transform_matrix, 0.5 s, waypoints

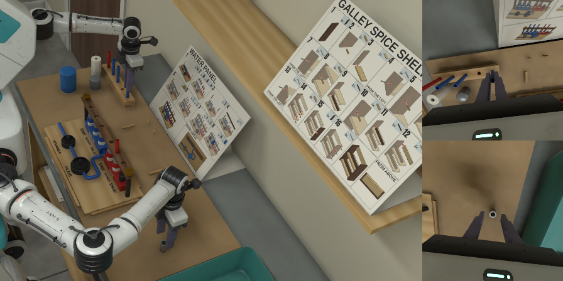R 458 -389 81, 0 0 -100, 2 -100 0, 48. L 618 272 99, 0 0 -100, 1 -100 0, 11. Base. Camera -77 -1211 1452, 44 57 -69, 87 -48 15
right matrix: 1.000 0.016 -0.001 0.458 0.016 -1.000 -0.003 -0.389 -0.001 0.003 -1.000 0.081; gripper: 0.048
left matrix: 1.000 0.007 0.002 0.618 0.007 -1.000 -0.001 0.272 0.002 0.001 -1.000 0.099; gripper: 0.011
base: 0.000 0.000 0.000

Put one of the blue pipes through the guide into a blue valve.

right matrix: 1.000 0.007 0.000 0.458 0.007 -1.000 -0.003 -0.389 0.000 0.003 -1.000 0.082
left matrix: 1.000 0.007 0.003 0.617 0.007 -1.000 0.000 0.271 0.003 0.000 -1.000 0.124; gripper: 0.000
base: 0.000 0.000 0.001
